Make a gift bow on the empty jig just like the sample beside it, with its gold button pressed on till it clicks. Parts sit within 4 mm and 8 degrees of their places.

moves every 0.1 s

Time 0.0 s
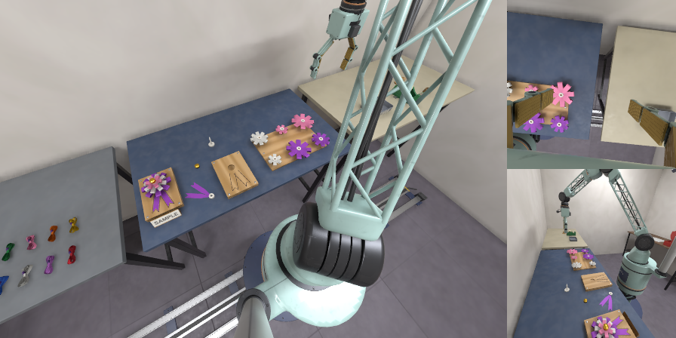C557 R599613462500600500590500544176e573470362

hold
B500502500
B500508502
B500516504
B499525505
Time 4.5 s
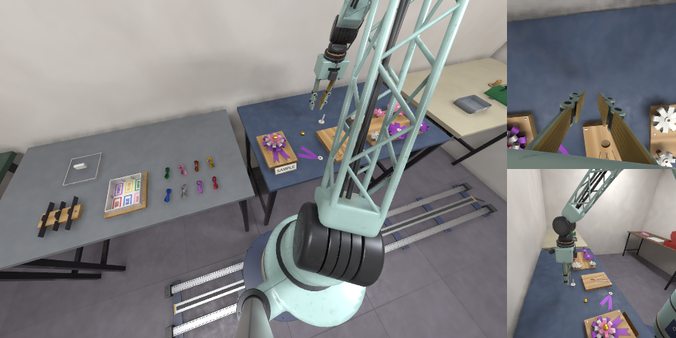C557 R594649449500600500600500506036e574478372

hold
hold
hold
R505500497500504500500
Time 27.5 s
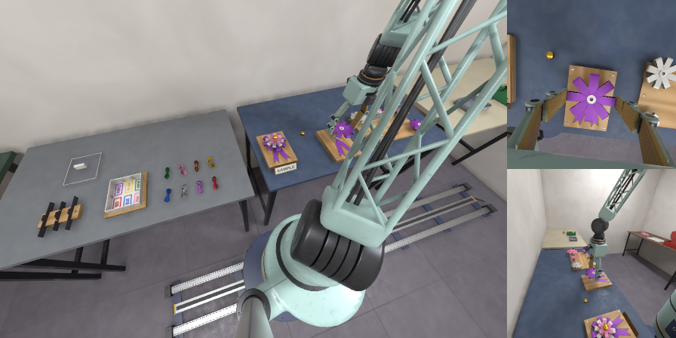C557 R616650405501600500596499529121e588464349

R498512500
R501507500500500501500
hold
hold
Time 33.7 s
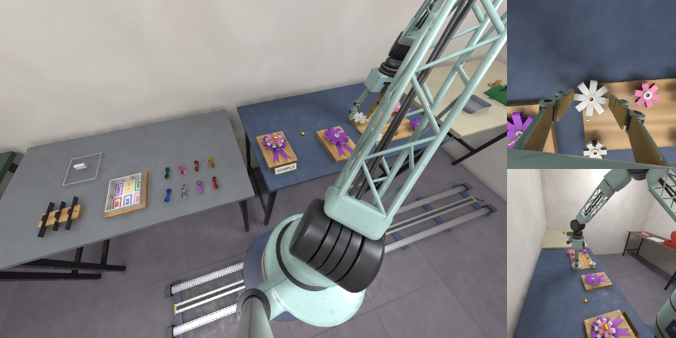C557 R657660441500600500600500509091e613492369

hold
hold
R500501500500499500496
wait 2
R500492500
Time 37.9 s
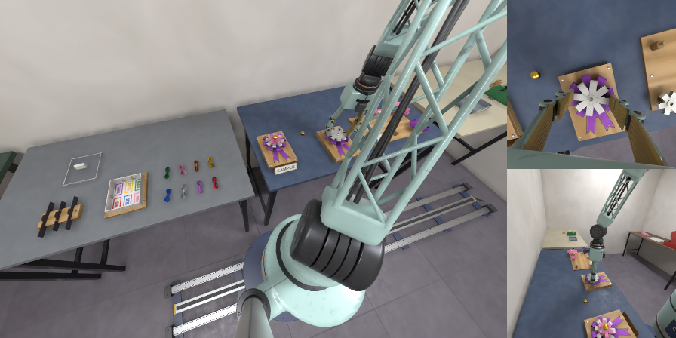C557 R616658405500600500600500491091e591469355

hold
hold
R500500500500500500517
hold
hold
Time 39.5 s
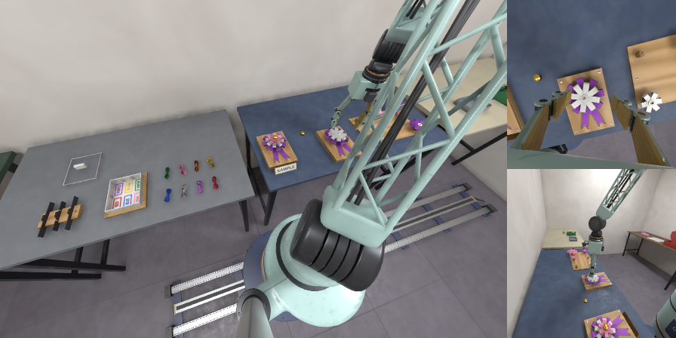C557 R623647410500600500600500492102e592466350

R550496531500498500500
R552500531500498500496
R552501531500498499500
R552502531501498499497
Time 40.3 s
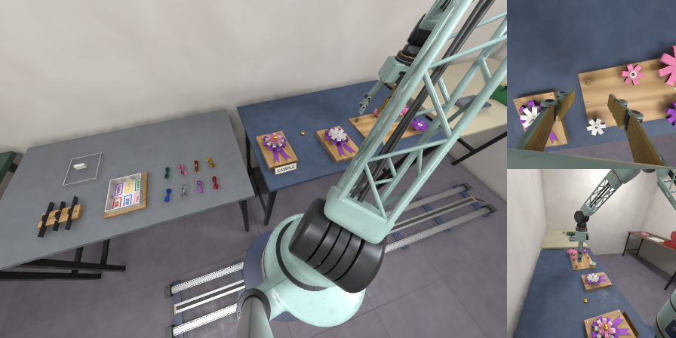C557 R664645435498600499600502498087e614485361

R552503532
R549504531501498498500
R544507527501498498497
R536511522
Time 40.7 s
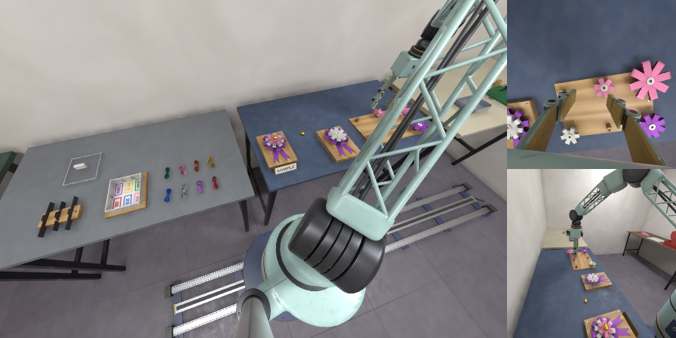C557 R684646447498600498600502501080e625500368

R524514514502499498500
R512513508
R505509504
hold
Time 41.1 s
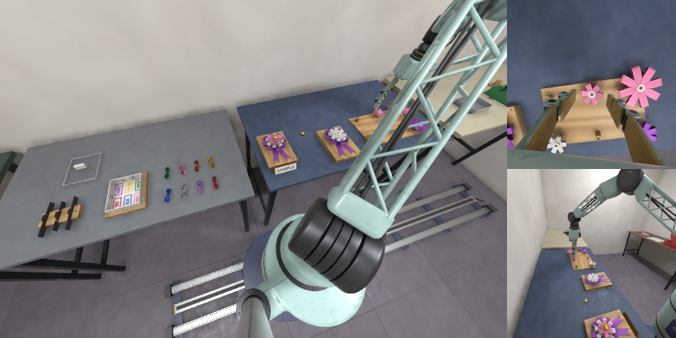C557 R691651451499600499600501502080e630507371

hold
hold
R500510500
R500519500
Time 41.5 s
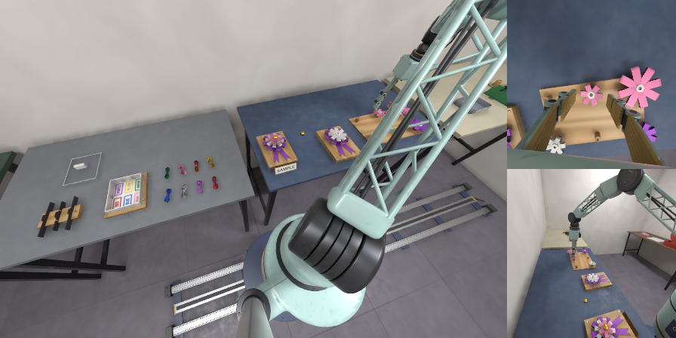C557 R691652451500600500600500502080e630507371

R500523499
R500517499
R500509500
hold
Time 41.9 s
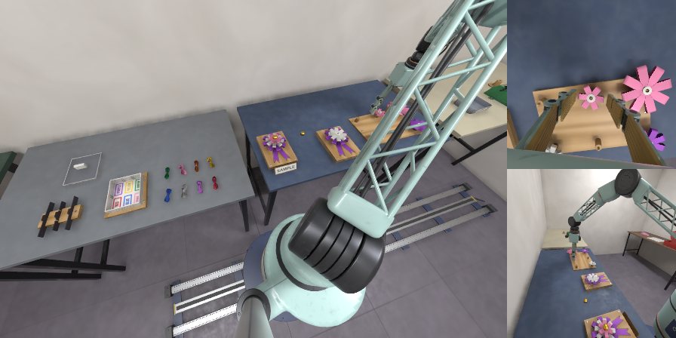C557 R691659451499600499600501502080e631510373

hold
R500499500500500499481
R500500500
hold
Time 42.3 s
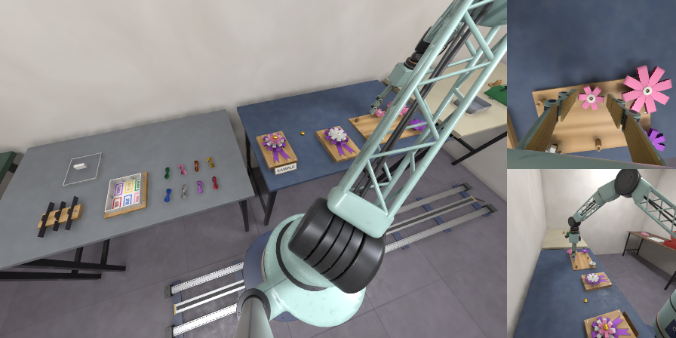C557 R691659451500600500600500502080e630510373

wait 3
R500500500500500500496
hold
hold
R500490500
R499479500
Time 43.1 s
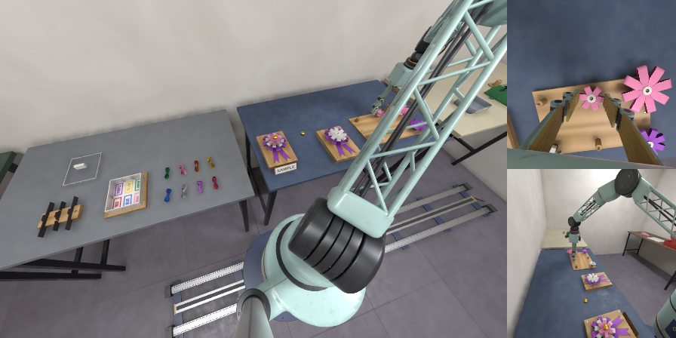C557 R691658451500600500600500502063e630509372

R495470497
R488471492
R473476483
R460482475
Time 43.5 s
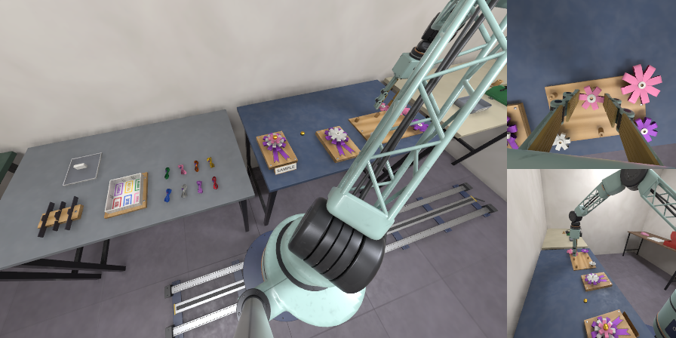C557 R686647448501600500600499502063e625499368

R451491471499499501500
R449496469
R449500468
R449500468
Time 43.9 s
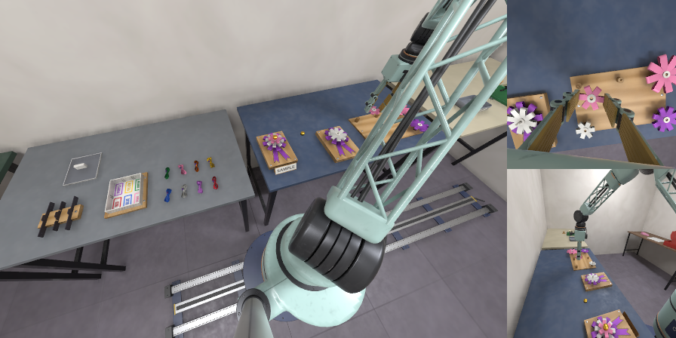C557 R665645435502600501600498503063e613484360

R449499468
R449500469
R449500468
R449501468
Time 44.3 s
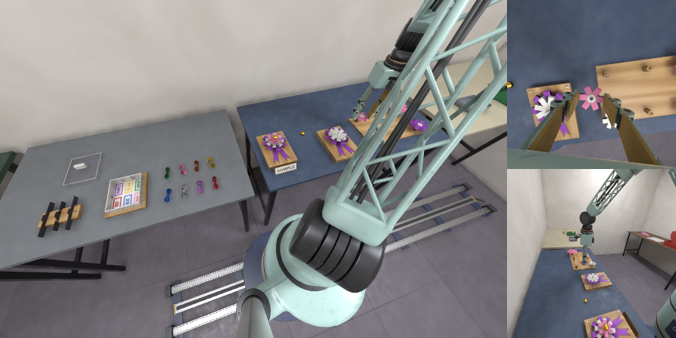C557 R645644422502600501600498503063e602473353

R449500468499499502500
R450500469
R454501471
R460504476
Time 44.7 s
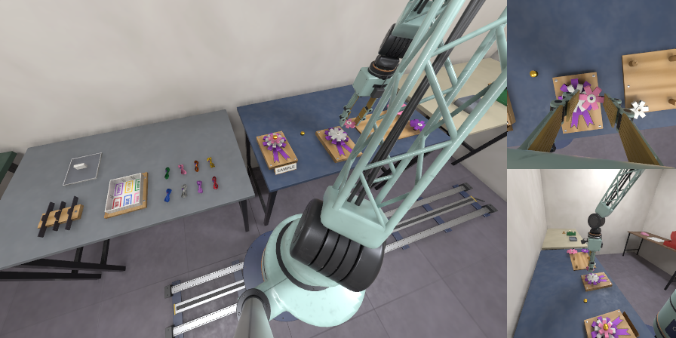C557 R624644410502600502600498503063e591464347

R472509483
R483513490
R493514496
R498513499
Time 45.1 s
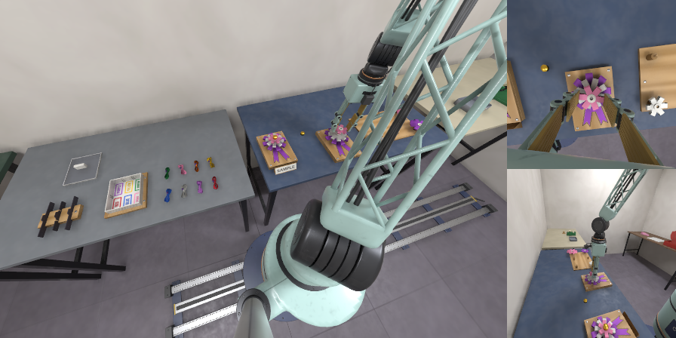C557 R616649405500600500600500504063e588464348

hold
hold
hold
hold
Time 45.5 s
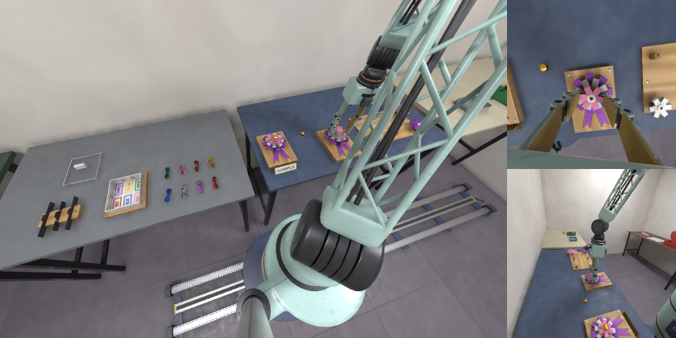C557 R616651405500600500600500503063e589465349

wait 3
R501502501
R501503501
R501505501
R500505500
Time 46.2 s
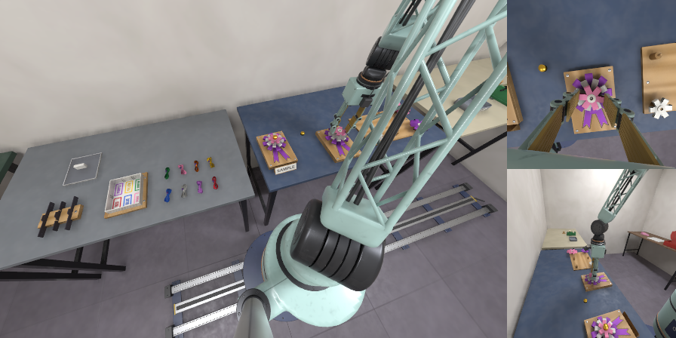C557 R616651405500600500600500503063e589466350

R500505500
hold
hold
hold
R500504500
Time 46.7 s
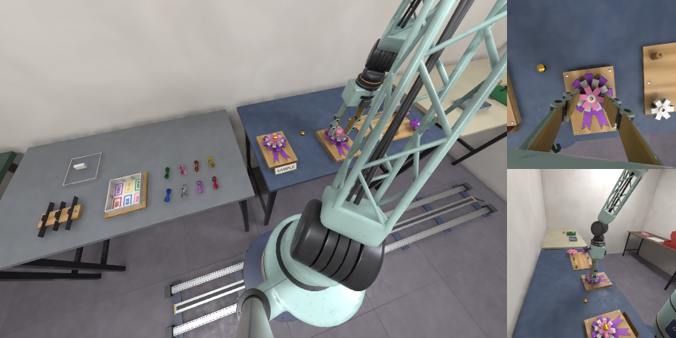C557 R616653405500600500600500503063e590466351

R500507500
R500507500
hold
hold
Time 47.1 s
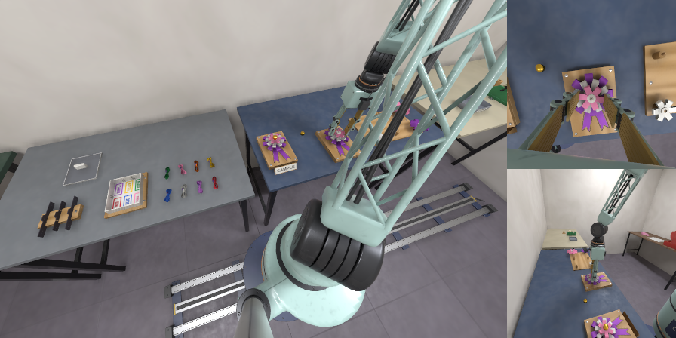C557 R616655405500600500600500503063e590468353

R500501500500500500517
hold
hold
hold
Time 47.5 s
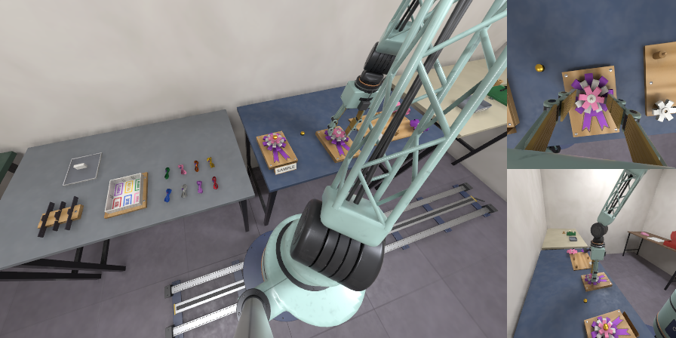C557 R616655405500600500600500503080e591468353

hold
hold
R499491500
R496482501500500500493
R485476504
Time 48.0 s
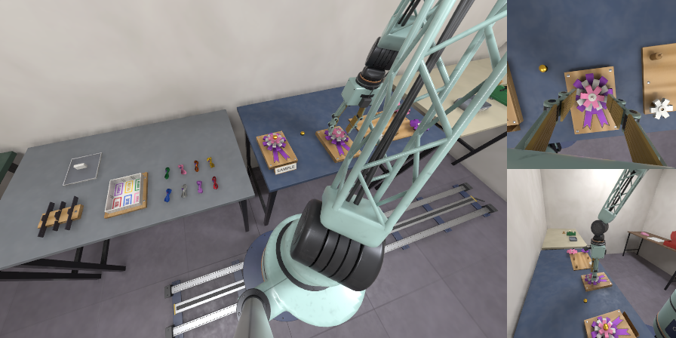C557 R615650405500600500600500503077e589466351

R472479509499500500484
R458485513
R450492515500500500490
R446498516
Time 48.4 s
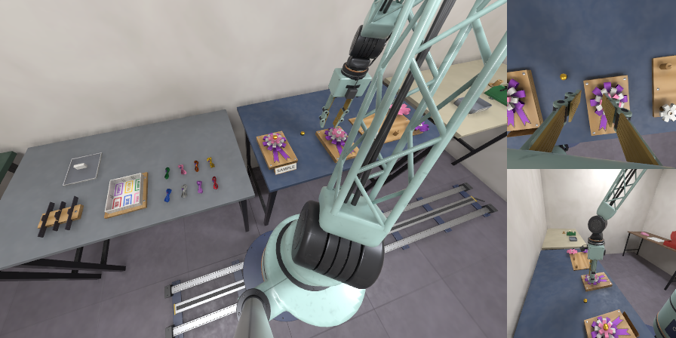C557 R598645411501600500600499503055e578462349

R446502516500499501490
R448508515
R454514513500500502500
R467522510
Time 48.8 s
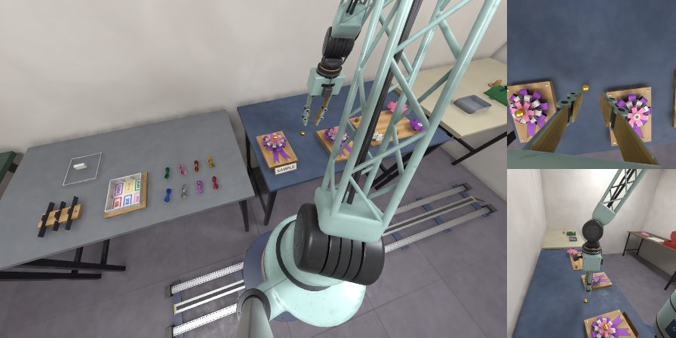C557 R578648417502600499600498504046e565463355

R481527506
R493526502
R498518500
R501510499
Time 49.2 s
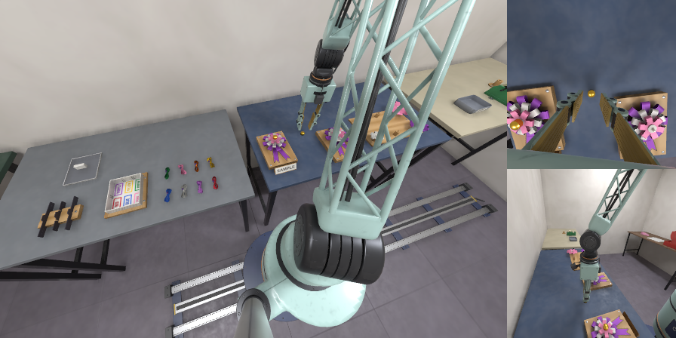C557 R574658418501600499600500504046e564469363

hold
hold
hold
R499506500
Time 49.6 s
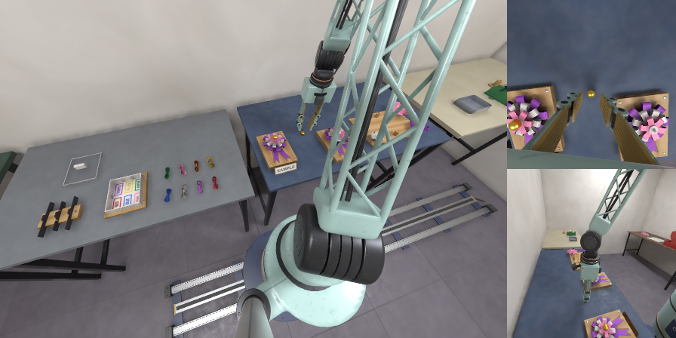C557 R575658417500600500600500504046e565469363

R499513501
R499519501
R500520500
R500517500
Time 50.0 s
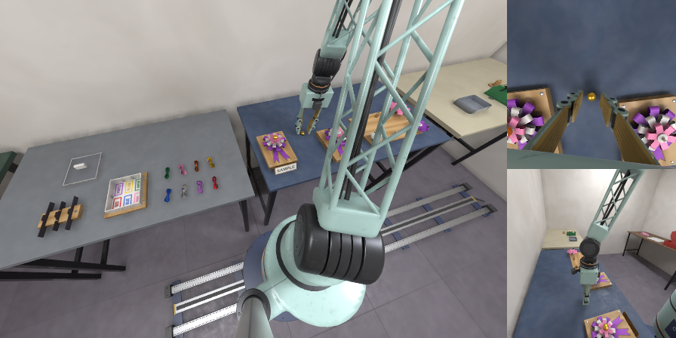C557 R574664417500600499600500504046e565473368

R500512500
R500506500
hold
hold
R500499500500500500471
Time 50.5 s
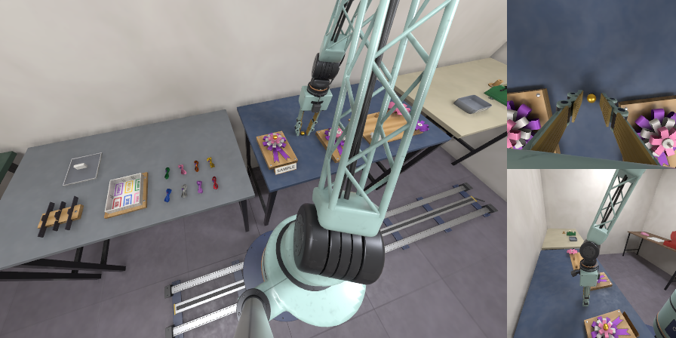C557 R574668417500600500600500504046e566475370

hold
hold
hold
hold
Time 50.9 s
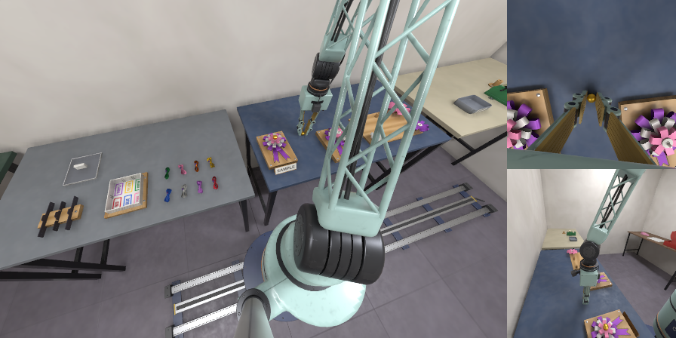C557 R574668417500600500600500504022e566475370

hold
hold
R500500500500500500494
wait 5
R500491500
R500480500
R500467500
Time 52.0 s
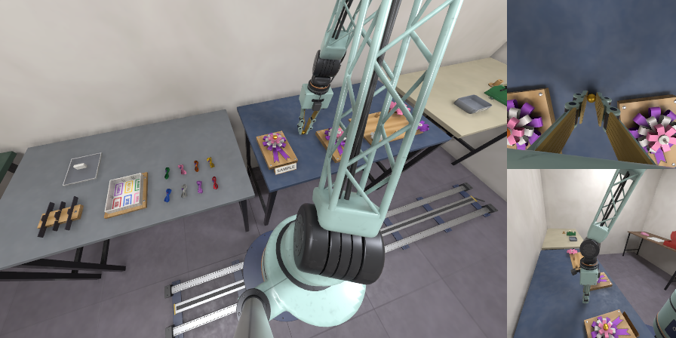C557 R574664417500600500600500504021e565473367

R501461500
R505461498
R512466496
R527477492
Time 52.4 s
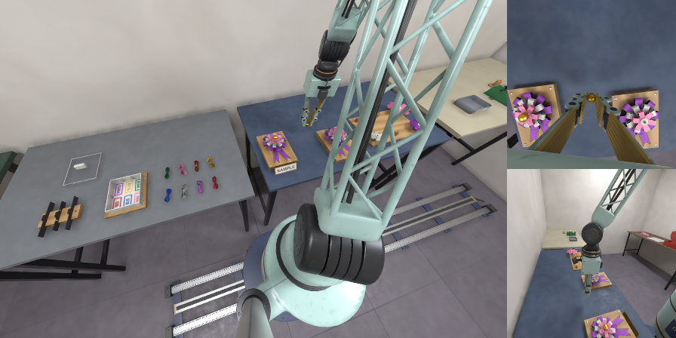C557 R577649417500600500600500504021e565464355

R542484488
R552492485
R554497484
R553500484
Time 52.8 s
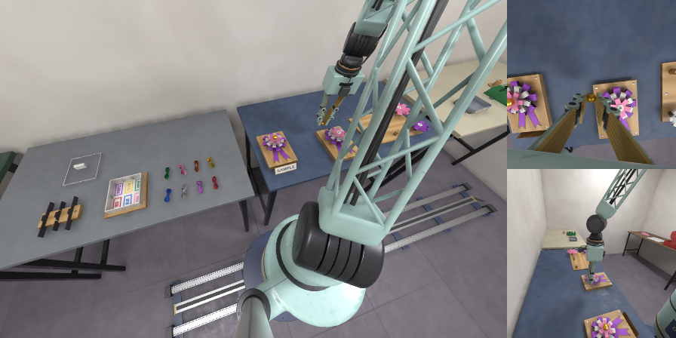C557 R595644411498600500600502504021e576461349

R551502484
R545504486
R536508490
R521511494
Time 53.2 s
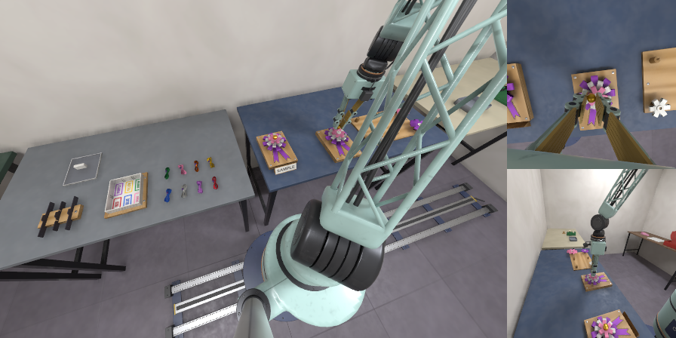C557 R613645406498600500600502504021e587462347

R509512497
R502509499
hold
hold
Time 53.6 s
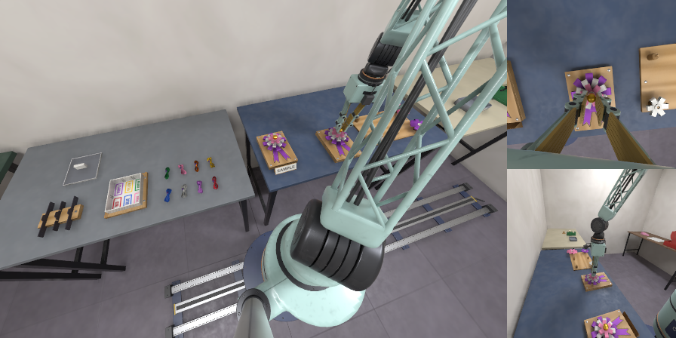C557 R616649405500600500600500504021e588464349

hold
R499502500
R499505500
R500507500
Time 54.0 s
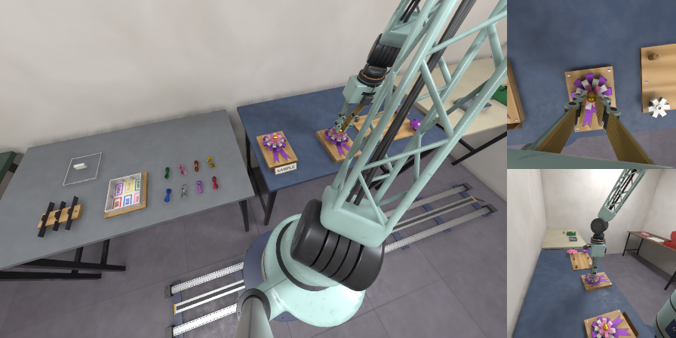C557 R616649405500600500600500504021e588465349

R500506499
R500504499
R500501500
hold
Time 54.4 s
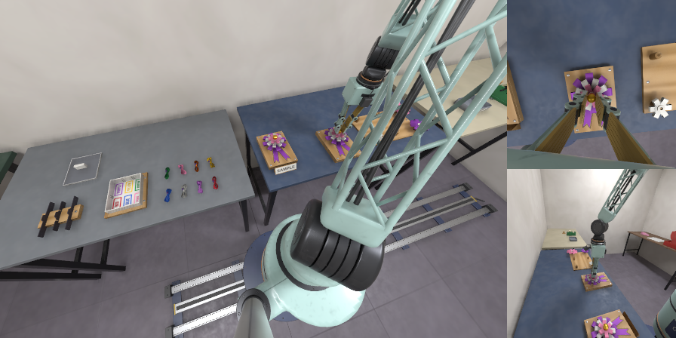C557 R616651405500600500600500504021e589465350

hold
R500501500500500500511
hold
hold
hold
